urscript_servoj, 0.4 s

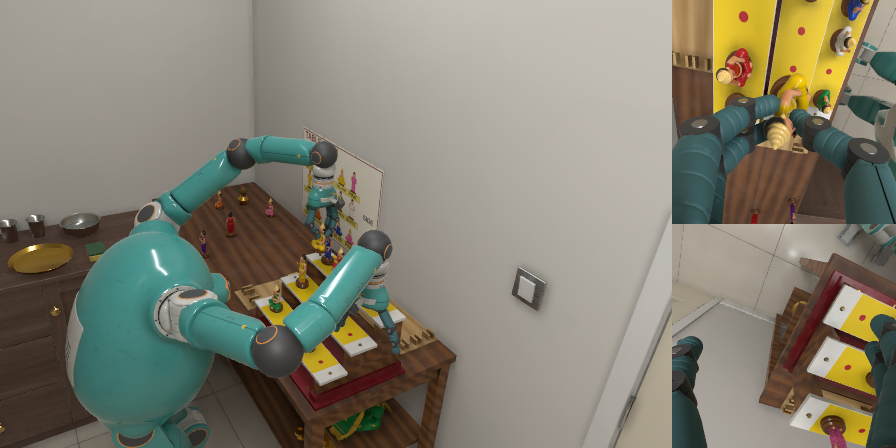R joints 104 100 -62 101 111 -108 -93, 403 -417 1139, 1 0 -100, -53 85 -1, 126, tips 0 -75 145, 12 75 146, -12 74 146. L joints 142 33 -88 66 -53 99 -102, 459 -36 1206, 1 0 -100, -97 -24 -1, 6, tips 0 12 145, 12 -11 146, -12 -13 147. Torso joints 453. Base. Camera -120 -1228 1907, 41 79 -45, 90 -44 5
servoj([1.8080, 1.7538, -1.0827, 1.7587, 1.9359, -1.8894, -1.6151]) # right
rq_move(0) # right
set_thumb([0.000, -0.075, 0.145]) # right
set_index([0.012, 0.075, 0.146]) # right
set_middle([-0.012, 0.074, 0.146]) # right
servoj([2.4716, 0.5756, -1.5323, 1.1489, -0.9279, 1.7323, -1.7845]) # left
rq_move(242) # left
set_thumb([0.000, 0.012, 0.145]) # left
set_index([0.012, -0.011, 0.146]) # left
set_middle([-0.012, -0.013, 0.147]) # left
set_torso([0.453])
set_base([0.000, 0.000, 0.0000])

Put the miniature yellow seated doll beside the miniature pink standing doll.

servoj([1.8098, 1.7521, -1.0816, 1.7612, 1.9370, -1.8909, -1.6103]) # right
set_thumb([0.000, -0.076, 0.145]) # right
set_index([0.012, 0.074, 0.146]) # right
set_middle([-0.012, 0.074, 0.147]) # right
servoj([2.4718, 0.5810, -1.5319, 1.1549, -0.9277, 1.7315, -1.7836]) # left
rq_move(255) # left
set_thumb([0.000, 0.001, 0.140]) # left
set_index([0.012, -0.005, 0.144]) # left
set_middle([-0.012, -0.002, 0.143]) # left
set_base([0.004, -0.054, -0.1072])
